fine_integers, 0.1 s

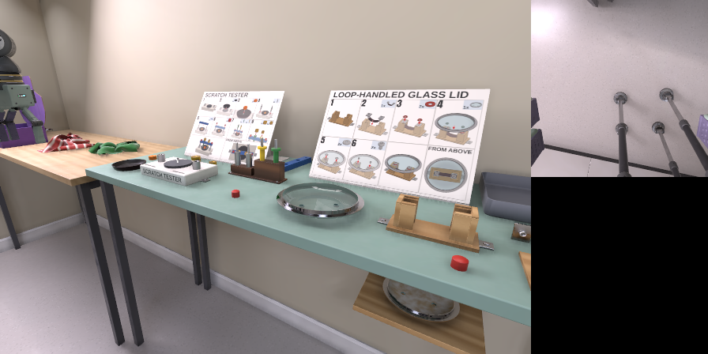R 498 160 147, 0 0 -100, 0 -100 0, 120. Base. Camera 29 -714 274, 89 33 -31, 34 -94 -2
49841,15987,14657,31411,23,19,11994,0,0,0

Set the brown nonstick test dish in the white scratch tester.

49854,15998,14649,31414,16,7,11997,772,-436,1
